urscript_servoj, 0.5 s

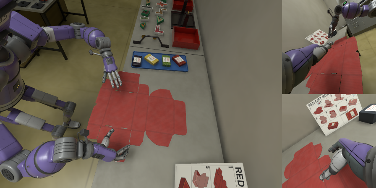R joints 74 35 -11 100 45 -78 81, 661 -218 893, 34 74 -58, 77 -57 -27, 87, tips 15 -5 124, 21 95 127, 4 99 125, -12 100 122. L joints 86 59 -47 111 93 -49 -22, 540 129 859, 17 -29 -94, -48 81 -34, 31, tips 65 -97 78, 26 -139 102, 4 -147 108, -17 -140 103. Torso joints 278. Base. Camera 739 -380 1528, -2 55 -83, 99 12 6
servoj([1.2895, 0.6053, -0.1962, 1.7437, 0.7882, -1.3537, 1.4127]) # right
rq_move(23) # right
set_thumb([0.015, -0.005, 0.124]) # right
set_index([0.021, 0.095, 0.127]) # right
set_middle([0.004, 0.099, 0.125]) # right
set_ring([-0.012, 0.100, 0.122]) # right
servoj([1.5065, 1.0244, -0.8261, 1.9306, 1.6215, -0.8626, -0.3786]) # left
rq_move(172) # left
set_thumb([0.065, -0.097, 0.078]) # left
set_index([0.026, -0.139, 0.102]) # left
set_middle([0.004, -0.147, 0.108]) # left
set_ring([-0.017, -0.140, 0.103]) # left
set_torso([0.278])
set_base([0.000, 0.000, 0.0000])

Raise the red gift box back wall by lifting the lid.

servoj([1.3141, 0.5492, -0.1753, 1.5768, 0.8830, -1.2522, 1.3100]) # right
rq_move(22) # right
set_thumb([0.015, -0.006, 0.124]) # right
set_index([0.021, 0.099, 0.126]) # right
set_middle([0.004, 0.100, 0.125]) # right
servoj([1.4323, 1.0450, -0.8297, 1.9726, 1.6608, -0.8375, -0.4610]) # left
rq_move(187) # left
set_thumb([0.055, -0.104, 0.074]) # left
set_index([0.026, -0.143, 0.097]) # left
set_middle([0.005, -0.151, 0.104]) # left
set_ring([-0.018, -0.145, 0.098]) # left
